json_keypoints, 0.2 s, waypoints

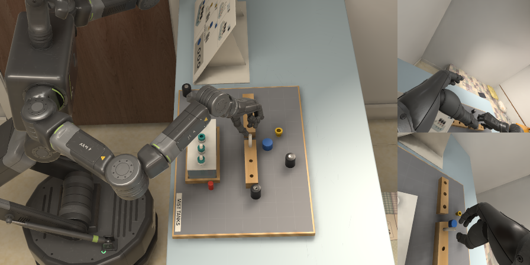R 632 -191 131, 25 -19 -95, 60 80 0, 21, tips 15 29 124, 24 65 125, 7 65 125, -10 40 66, -21 39 59. L 573 214 415, 20 -95 -24, -97 -22 5, 96, tips 15 12 123, 21 -106 124, 4 -106 125, -13 -107 122, -28 -104 102. Base. Camera 559 -1422 1637, -4 63 -77, 100 -2 -7
{"right": {"points": [601.4, -168.0, 244.8, 619.5, -207.1, 131.0, 644.0, -174.7, 131.0], "thumb": [14.9, 29.0, 124.4], "index": [24.0, 64.5, 125.2], "middle": [6.6, 64.7, 125.1], "ring": [-9.9, 40.5, 66.2], "little": [-21.4, 39.1, 59.4]}, "left": {"points": [548.9, 328.3, 444.0, 516.4, 201.7, 418.2, 629.4, 227.0, 411.9], "thumb": [15.0, 12.0, 123.1], "index": [21.1, -105.7, 124.2], "middle": [4.0, -106.2, 125.3], "ring": [-12.6, -106.9, 121.5], "little": [-28.1, -104.4, 102.2]}, "base": [0.0, 0.0, 0.000]}

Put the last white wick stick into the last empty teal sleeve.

{"right": {"points": [601.3, -167.5, 235.6, 619.4, -206.7, 121.8, 644.0, -174.2, 121.8], "thumb": [15.1, 29.2, 124.4], "index": [24.0, 64.6, 125.2], "middle": [6.5, 64.5, 125.1], "ring": [-10.1, 40.4, 65.5], "little": [-20.8, 39.2, 58.8]}, "left": {"points": [549.2, 328.5, 444.0, 516.7, 201.8, 418.0, 629.7, 227.2, 411.7]}}
